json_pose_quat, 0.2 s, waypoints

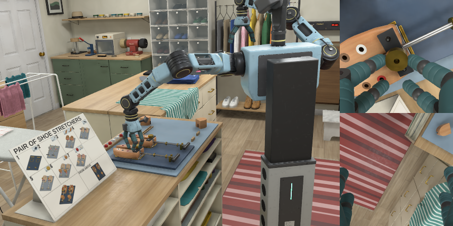R 467 62 1375, 0 0 -100, 0 100 0, 112, tips 19 -66 131, 19 66 131, -19 66 131, -19 -66 131. L 28 699 964, 0 0 -100, -82 -58 0, 23, tips 19 19 131, 19 -19 131, -19 -17 130, -19 16 130. Base. Camera -1479 617 1605, 95 -6 -31, -8 -100 -5
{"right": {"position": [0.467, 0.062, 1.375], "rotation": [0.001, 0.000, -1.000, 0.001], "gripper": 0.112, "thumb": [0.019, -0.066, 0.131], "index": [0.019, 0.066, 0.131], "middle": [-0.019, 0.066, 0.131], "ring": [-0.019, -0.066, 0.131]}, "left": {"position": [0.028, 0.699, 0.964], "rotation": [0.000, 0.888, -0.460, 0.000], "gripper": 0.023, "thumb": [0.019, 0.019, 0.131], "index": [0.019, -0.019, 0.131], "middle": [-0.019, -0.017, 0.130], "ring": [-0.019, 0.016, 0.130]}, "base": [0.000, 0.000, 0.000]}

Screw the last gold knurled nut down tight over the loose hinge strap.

{"right": {"position": [0.468, 0.062, 1.375], "rotation": [0.000, 0.000, -1.000, 0.000]}, "left": {"position": [0.038, 0.702, 0.964], "rotation": [0.002, 0.750, -0.662, -0.002], "gripper": 0.006, "thumb": [0.019, 0.007, 0.126], "index": [0.019, 0.002, 0.122], "middle": [-0.019, 0.001, 0.122], "ring": [-0.019, -0.002, 0.122]}}
